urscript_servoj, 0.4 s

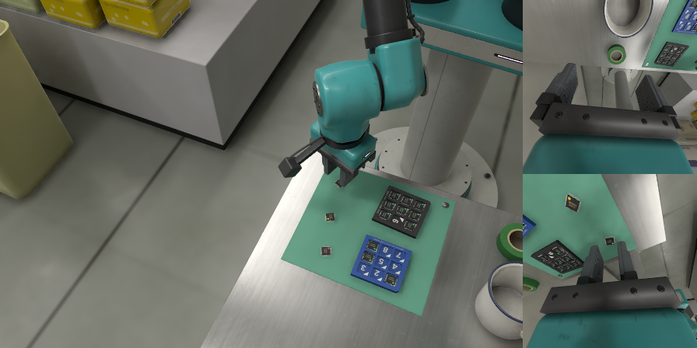R joints -19 52 98 -26 42 56, 635 -59 45, -5 2 -100, -27 -96 0, 26. L joints -6 34 94 -24 57 20, 655 271 200, 0 0 -100, 0 -100 0, 94. Camera 1093 120 710, -47 -36 -81, -52 85 -8
servoj([-0.3308, 0.8999, 1.7190, -0.4509, 0.7365, 0.9845]) # right
rq_move(186) # right
servoj([-0.1087, 0.5959, 1.6375, -0.4188, 0.9886, 0.3546]) # left
rq_move(0) # left

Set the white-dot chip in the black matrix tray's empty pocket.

servoj([-0.3176, 0.9362, 1.7296, -0.4807, 0.6913, 1.0081]) # right
